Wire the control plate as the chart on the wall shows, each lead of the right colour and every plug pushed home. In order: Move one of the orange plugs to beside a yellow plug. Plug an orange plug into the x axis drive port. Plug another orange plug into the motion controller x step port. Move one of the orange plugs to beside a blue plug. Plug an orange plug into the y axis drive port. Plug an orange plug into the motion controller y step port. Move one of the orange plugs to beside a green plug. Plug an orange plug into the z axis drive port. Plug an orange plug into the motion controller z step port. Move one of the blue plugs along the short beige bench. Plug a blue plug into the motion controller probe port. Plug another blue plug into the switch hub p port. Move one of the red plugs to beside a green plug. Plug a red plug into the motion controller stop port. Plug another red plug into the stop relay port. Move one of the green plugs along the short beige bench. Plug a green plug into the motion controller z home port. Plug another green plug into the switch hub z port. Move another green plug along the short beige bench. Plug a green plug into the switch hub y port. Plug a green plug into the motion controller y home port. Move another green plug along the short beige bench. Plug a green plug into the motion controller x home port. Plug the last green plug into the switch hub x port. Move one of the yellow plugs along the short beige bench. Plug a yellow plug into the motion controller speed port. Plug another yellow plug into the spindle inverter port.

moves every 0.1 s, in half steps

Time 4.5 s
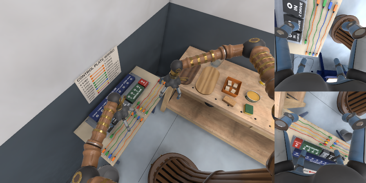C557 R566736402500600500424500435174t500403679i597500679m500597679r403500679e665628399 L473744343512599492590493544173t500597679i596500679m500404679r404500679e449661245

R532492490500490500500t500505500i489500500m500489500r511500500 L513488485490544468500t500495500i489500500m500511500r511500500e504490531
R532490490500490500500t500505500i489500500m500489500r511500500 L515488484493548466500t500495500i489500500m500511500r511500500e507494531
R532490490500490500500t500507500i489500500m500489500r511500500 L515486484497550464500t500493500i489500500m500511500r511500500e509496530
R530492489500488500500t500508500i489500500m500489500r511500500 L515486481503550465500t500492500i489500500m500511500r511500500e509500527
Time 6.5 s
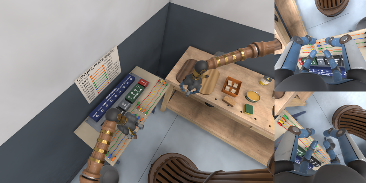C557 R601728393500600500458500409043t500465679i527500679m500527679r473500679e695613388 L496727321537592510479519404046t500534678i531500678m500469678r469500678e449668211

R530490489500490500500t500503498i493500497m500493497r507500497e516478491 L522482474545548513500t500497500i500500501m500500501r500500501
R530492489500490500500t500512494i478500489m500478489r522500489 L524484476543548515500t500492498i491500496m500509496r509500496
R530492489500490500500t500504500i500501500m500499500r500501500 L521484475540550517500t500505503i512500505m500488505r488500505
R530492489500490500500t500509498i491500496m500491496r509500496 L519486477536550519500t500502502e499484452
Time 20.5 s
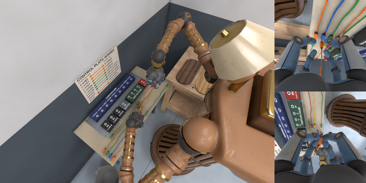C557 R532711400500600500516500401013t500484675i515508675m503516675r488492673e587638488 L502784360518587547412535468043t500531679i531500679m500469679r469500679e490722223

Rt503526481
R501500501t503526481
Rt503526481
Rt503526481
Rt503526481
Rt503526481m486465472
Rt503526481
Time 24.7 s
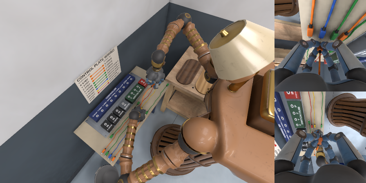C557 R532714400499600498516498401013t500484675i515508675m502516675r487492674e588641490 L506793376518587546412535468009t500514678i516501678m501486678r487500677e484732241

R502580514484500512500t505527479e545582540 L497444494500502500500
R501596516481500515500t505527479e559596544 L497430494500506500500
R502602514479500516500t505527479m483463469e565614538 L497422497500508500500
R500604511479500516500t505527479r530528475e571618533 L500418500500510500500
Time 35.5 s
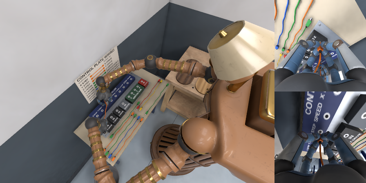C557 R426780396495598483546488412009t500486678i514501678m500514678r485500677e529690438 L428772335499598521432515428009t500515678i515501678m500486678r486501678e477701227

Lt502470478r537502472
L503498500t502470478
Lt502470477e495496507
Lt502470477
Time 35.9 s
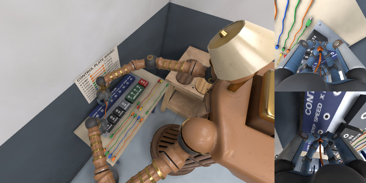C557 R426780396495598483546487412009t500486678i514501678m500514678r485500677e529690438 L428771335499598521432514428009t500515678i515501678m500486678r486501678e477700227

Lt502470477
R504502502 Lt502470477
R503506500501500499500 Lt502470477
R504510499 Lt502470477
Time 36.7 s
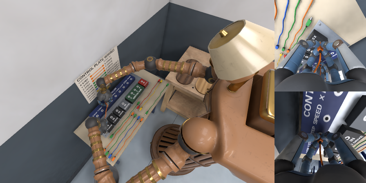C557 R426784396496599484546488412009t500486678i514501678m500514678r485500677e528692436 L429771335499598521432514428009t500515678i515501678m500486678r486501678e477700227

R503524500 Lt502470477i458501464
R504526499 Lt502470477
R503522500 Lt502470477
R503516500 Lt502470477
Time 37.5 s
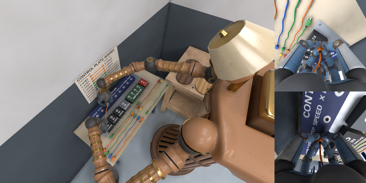C557 R426786396496599484546488412009t500486678i514501678m500514678r485500677e528693435 L428772335499598521432515428009t500515678i515501678m500486678r486501678e477700227

Lt502470477
Lt502470477
Rt500526481i463499470m500462469r537500471 Lt502470477
Rt500509492i483499486m500482486r518500487 Lt502470477
Rt500490499i508499498m500507498r493500499 Lt502470477
Rt500484501i517499501m500517501r484500501 Lt502470477
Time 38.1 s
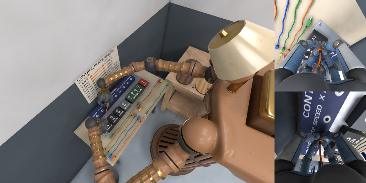C557 R426786396496599484546488412010t500485677i514501677m500514677r485500677e528694435 L428772335499598521432514428009t500515678i515501678m500486678r486501678e477700227

Rt500482503i519499503m500519503r482501503 Lt503470477
Rt500489502 Lt503470477
Rt500497501i505500501m500505501r495500501 Lt503470477
Lt503470477
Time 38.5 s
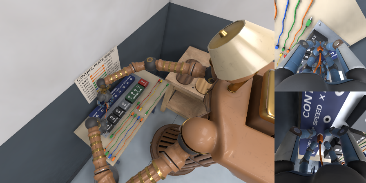C557 R426786396496599484546488412045t500468678i533500679m500532679r468500679e529694436 L428772335499598521432515428009t500515678i515501678m500486678r486501678e477700227

R503490500t500501500i497500499m500497499r503500499 Lt503470477
R503476500t500506498i489500496m500489496r511500496 Lt503470477
R506452503t500501500i499500500m500499500r501500500e492474500 Lt503470477
R508428506r498500501e498462510 Lt503470477
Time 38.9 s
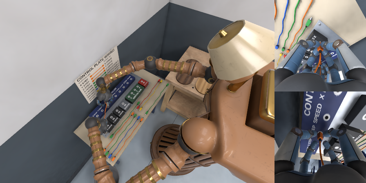C557 R426783396496599484546488412036t500471678i527500677m500527677r473500677e529690437 L428772335499598521432515428009t500515677i515501678m500486678r486501678e477700227

R514412515t500497501e502456520 Lt503470477
R521410526e509454530 Lt503470478r537501472
R531414540e515458540 Lt503470478
R537418550e526462549 Lt503470477
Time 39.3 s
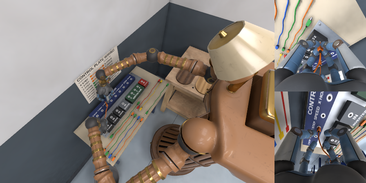C557 R430762401495599484546489412042t500469679i531500679m500530679r469500679e533679447 L428772335499598521432515428009t500515678i515501678m500486678r486501678e477701227

R544420551e530458554 L503500506500498500500t503470477
R553422546499502499500 L504504516500496500500t503470477
R565430530499508499500 L503510533501494501500t503470477
R580444508497512497500 L502518550501490504500t503470477
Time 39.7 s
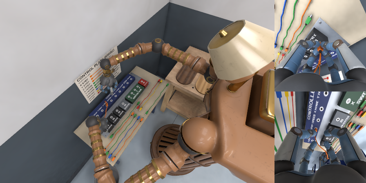C557 R442746410494599484544488411042t500469679i531500679m500531679r469500679e543669462 L428773339498598522434515427009t500515677i515501678m500486678r486501678e475702230

R590456486496514498500e547468552 L502524555503488506500t503470477
R593466472497518500500 L502528550504490504500t503470477
R595472462497520500500 L503526533503494503500t503470478
R595474459497518500500e542480534 L505518514t503470478e493510520
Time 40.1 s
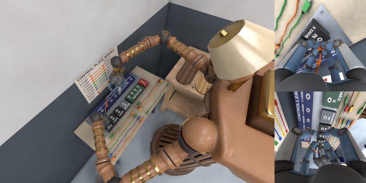C557 R461738405491598484531488406042t500469679i531500679m500531679r469500679e555662474 L428779349494597523439515422009t500515678i515501678m500486678r486501678e473707237

R592474462497518500500e540474529 L503510503501498501500t503470477e497502508
R591476463496518498500e537474526 Lt503470477m496540466
R575480469496514498500 Lt503470477
R549486479496508498500 Lt503469477
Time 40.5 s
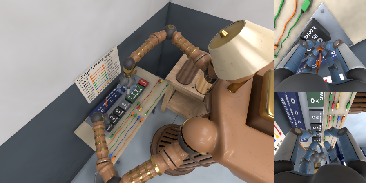C557 R478733398488598484520487403043t500469679i531500679m500531679r469500679e564655480 L428781349494597523439515422009t500515677i515501678m500486678r486501678e473707237

R527494491497504497500 Lt503470478
R511498498499502499500 Lt503470478
R504498499 Lt503470478m496540467
L503498500t503469477
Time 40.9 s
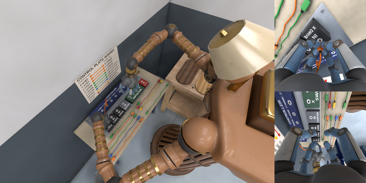C557 R482732396487598483517486402043t500469679i531500679m500531679r469500679e565655481 L428781350494597523439515422009t500515678i515501678m500486678r486501678e473707237

Lt503469477
Lt503470478
Lt503470478
L503502500t503470477
L503508500t503469477
L503510500t503469477
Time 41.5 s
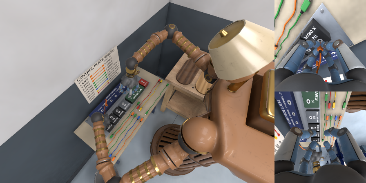C557 R483732395488598483517485403043t500469679i531500679m500531679r469500679e565655481 L428782349494597523439515422009t500515677i515501678m500486678r486501678e473707237

L504510502t503469477
L504514502500500503500t503470477
L503518500t503470477
L503522500t503470478
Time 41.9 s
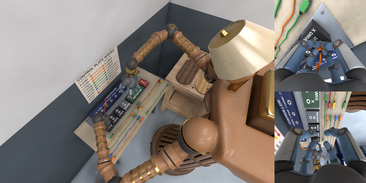C557 R483732395488598483517485403043t500469679i531500679m500531679r469500679e565655481 L428784350493597523439514422009t500515677i515501678m500486678r486501678e474709237

L503524500t503470478
L501524501t503470478
Lt500471479i460499467m500541466r541499466
L503510500499500499500
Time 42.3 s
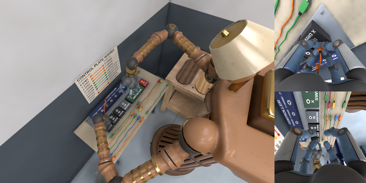C557 R483732395488598483517486403043t500469679i531500679m500531679r469500679e565655481 L428786349492597524439514422009t500514677i515500677m500486678r486500678e474710237

L503502500
L504500502
hold
hold
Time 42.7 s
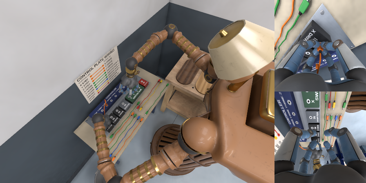C557 R482732395488598483517485403043t500469679i531500679m500531679r469500679e565655481 L428786350493597523439514422009t500514677i515500677m500486678r486500678e474710237

hold
Lt500477485i468500477m500533476r532500476
Lt500492495i488500493m500512493r512500493
Lt500501500i501500500m500499500r499500500
Lt500501500m500499500
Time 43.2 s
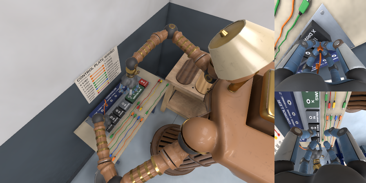C557 R483732395488598483517486403043t500469679i531500679m500531679r469500679e565655481 L428786349493597523439514422013t500516678i517501678m500484679r484500678e474710237

Lt500501500i501500500m500499500r499500500
Lt500502499i502500499m500499499r499500499
Lt500506500i506500500m500494500r494500500
Lt500514500i514500500m500486500r486500500
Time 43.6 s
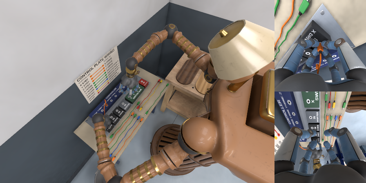C557 R482732395488598483517485403043t500469679i531500679m500531679r469500679e565655481 L428786350493597523439514422020t500520678i520500677m500481678r481500678e474710237

Lt500513501i513500501m500485500r485500500
L503498500t500511502i511499502m500490501r490500501
Lt500507502i507499502m500496501
Lt500506502i506499502
R506500500 L503500500i506500502
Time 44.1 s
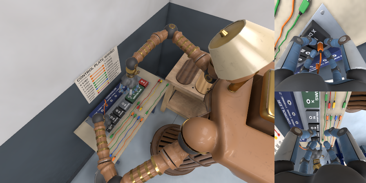C557 R483732395488598483517486403043t500469679i531500679m500531679r469500679e565655481 L428786350493597523439514422043t500531678i530500678m500468679r469500679e474710237

R517508495499502501500 L503486500i506500502
R533520492496506504500 L503468500
R557536488490510507500e537524529 L503440497t500496499i495500499m500506498r505500498e490470498
R580550484487512509500e551534538 L505418490t500489495i485500494m500513494r513500494e491456490
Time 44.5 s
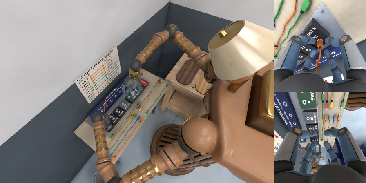C557 R489737393484597480513482402043t500469679i531500679m500531679r469500679e570658484 L428779349493597523439514422046t500534679i534500679m500469679r469500679e473706236

R590558480488512511500e555544539 L508410476t500497499i496500498m500503499r503500499e497454479
R590558477488512511500e555552536 L507412461t500501501i502500501m500495502r496500502e506456468
R587558477487514509500e558560534 L508416447e515462460
R586560478487514509500e560568529 L508420435e520462454
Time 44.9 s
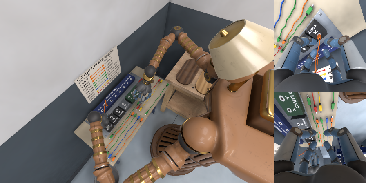C557 R506748389475594475506475403043t500469679i531500679m500531679r469500679e583668493 L429762343492597523439514422039t500530678i529500678m500472678r472500678e475696228

R583566478488512511500 L513428428499504499500e526460449
R574570481490510509500 L516438423497510497500e531462448
R563578483491508508500 L521466413493520498500
R551584488495508507500 L522494406490528498500
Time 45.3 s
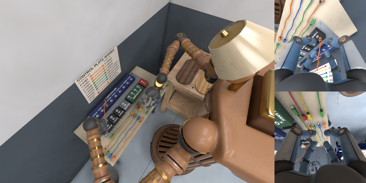C557 R523766383465588469500467406043t500469679i531500679m500531679r469500679e596688497 L433747323494597522433512427043t500531679i531500679m500469679r470500679e483689215

R536584492497506506500 L525514406489536497500
R524578494497504503500 L527526405486538497500
R514558498 L525532406485538498500e537492463
R507534502 L527534408484540501500e538490465
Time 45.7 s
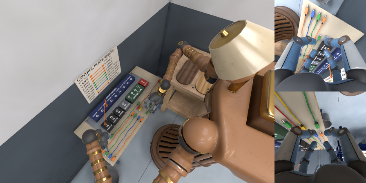C557 R529782382461586468497464407043t500469679i531500679m500531679r469500679e604705495 L438752302501599513415508447043t500531679i531500679m500469679r470500679e493688204

R503516503 L528536412486538502500e541494465
L528542415489536502500e544498465
L525554423489532502500e539508472
L521564437490526504500e533518480
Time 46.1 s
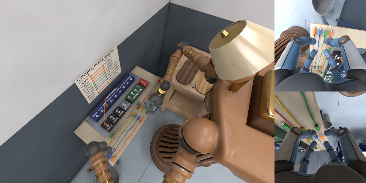C557 R529784382462587468497465406043t500469679i531500679m500531679r469500679e604706495 L443763283501600504404502472043t500531679i531500679m500469679r470500679e504688196

L516574455493518504500e526524487
L511582468496514501500
L509582481496508501500
L506574492
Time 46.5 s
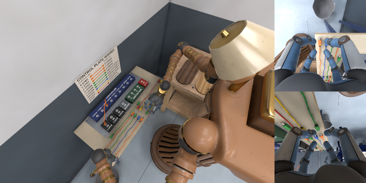C557 R529784382462587469497465406043t500469679i531500679m500531679r469500679e604706495 L445781275500600500401500484043t500531679i531500679m500469679r470500679e509695194

L504554499
L503532500
L503512500
L504502502
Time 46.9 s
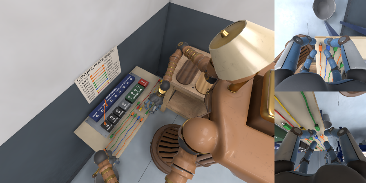C557 R529784382462587468497465406043t500469679i531500679m500531679r469500679e604706495 L445790274500600500401500483043t500531679i531500679m500469679r470500679e510700194

hold
L501498501500502500500
hold
hold
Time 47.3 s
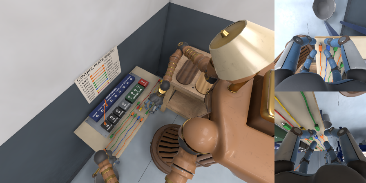C557 R529784382462587468497465406043t500469679i531500679m500531679r469500679e604706495 L445790274500600500401500484043t500531679i531500679m500469679r470500679e510700195

hold
hold
L514500512
L523506522
L528516528
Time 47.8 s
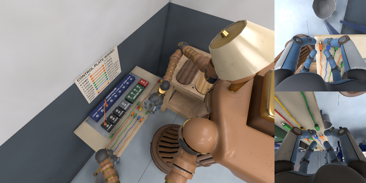C557 R529784382462587468497465406043t500469679i531500679m500531679r469500679e604706495 L447790276500600500401500484043t500531679i531500679m500469679r469500679e510701195

L527524527
L519528518501500501500
L508530506
L503524500
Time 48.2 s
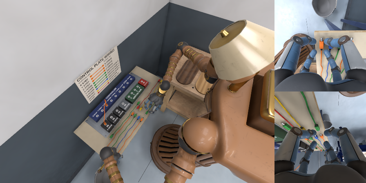C557 R529784382462587468497465406043t500469679i531500679m500531679r469500679e604706495 L451797280499600500401499484043t500531679i531500679m500469679r470500679e510706196

L503514500
hold
L503500500
L503498500
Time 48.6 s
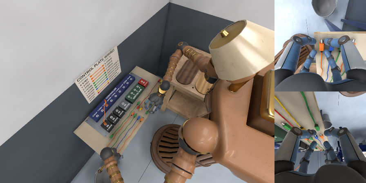C557 R529784382462587468497465406043t500469679i531500679m500531679r469500679e604706495 L451799280500600500401500484043t500531679i531500679m500469679r470500679e510707197

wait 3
Lt500495500i495500500m500505500r505500500
hold
Lt500495500i495500500m500506500r505500500
Lt500495500i495500500m500506500r505500500
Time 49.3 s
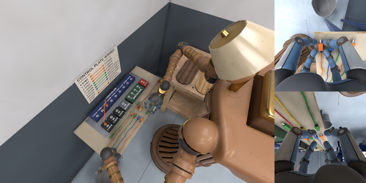C557 R529784382462587468497465406043t500469679i531500679m500531679r469500679e604706495 L451799280499600500401500484035t500527679i527500679m500473679r473500679e510707197

Lt500495500i495500500m500506500r505500500
Lt500495500i495500500m500506500r506500500
Li497500500m500506500r503500500
Lt500494497i490501495m500510495r510499495
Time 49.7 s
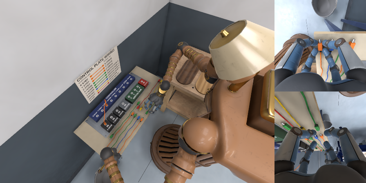C557 R529784382462587468497465406043t500469679i531500679m500531679r469500679e604706495 L451799280500600500401500484026t500522680i524499680m500478680r477501680e510707197

Lt500482489i473501483m499527483r527499483
L501494501t500472481i460501470m499540469r540499470
L503480503t500471479i461504469m496540468r540497468
L508458506t500474482i465509474m494535472r535491473
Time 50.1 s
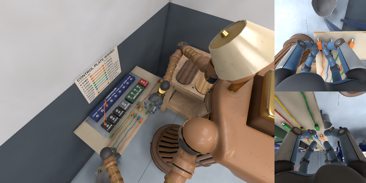C557 R529784382462587468497465406043t500469679i531500679m500531679r469500679e604706495 L451798281499600500401499484012t500517676i516494675m504485675r485507675e510706196

L512434510i466510475r534489474
L518418519i466512475r534488474e482458501
L523410528i466513474m494535472r534487473e477454502
L527408535e476458506
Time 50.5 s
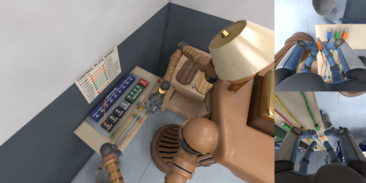C557 R529784382462587468497465406043t500469679i531500679m500531679r469500679e604706495 L454783284499600500401499484012t500517676i516493675m504485676r485507675e508697195

L531406537t500475482i466515474m493535472r534486474e474456507
L534406540500500497500i466516474m492535472r534485474
L536408543
L538410547i466518474r534483473
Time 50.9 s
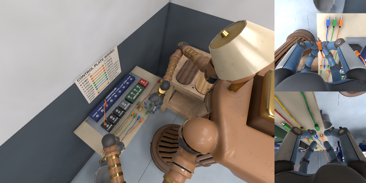C557 R529784382462587468497465406043t500469679i531500679m500531679r469500679e604706495 L461760293499600500401499484012t500517676i516493675m504485676r485507675e503688197

L540414550
L542418551t501474482i466520474m491535472r534482473
L546422556e452454539
L548426559t501474481i466521473r534481472e449450544
